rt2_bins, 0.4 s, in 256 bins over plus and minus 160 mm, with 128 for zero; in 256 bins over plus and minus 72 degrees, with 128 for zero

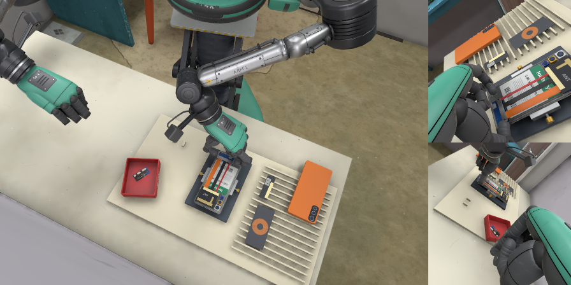R 536 -207 129, 5 19 -98, 27 94 20, 0, tips 21 44 80, 18 47 124, 6 44 74, -10 40 67, -23 39 60. L 549 121 34, 13 -1 -99, -24 -97 -2, 27, tips 16 -18 106, 16 -76 108, 6 -44 75, -10 -40 66, -22 -39 59. Base. Camera 836 132 720, -43 -6 -90, -18 98 2

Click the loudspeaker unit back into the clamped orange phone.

0 128 128 128 128 128 128 255 128 128 128 128 128 128 128 128 128 128 128 128 128 128 128 128 128 136 128 128 128 185 128 128 128 128 128 128 128 128 128 128 128 128 128 128 128 128 128 128
